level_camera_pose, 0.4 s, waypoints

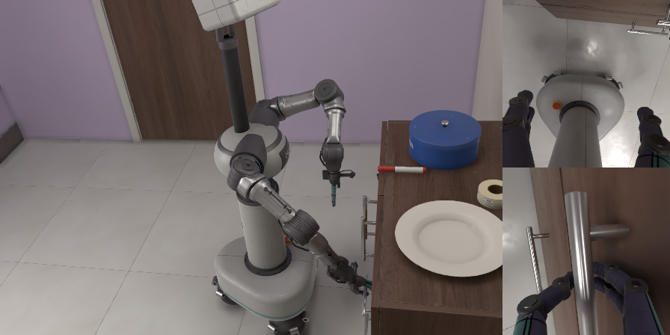R 209 1431 1247, 59 81 5, 80 -57 -18, 9, tips 0 -11 96, 8 9 97, -8 9 97. L 135 1195 1485, 0 100 0, -22 0 -98, 83, tips 0 50 96, 8 -49 97, -8 -49 97. Camera 1485, -7 57 82, 99 13 0
R552858562559581505580443482009t500500500i500500500m500500500 L534799621500600500478500402083t500500500i500500500m500500500

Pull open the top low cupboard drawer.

R551858562559580505580442482000t500508500i500494500m500494500
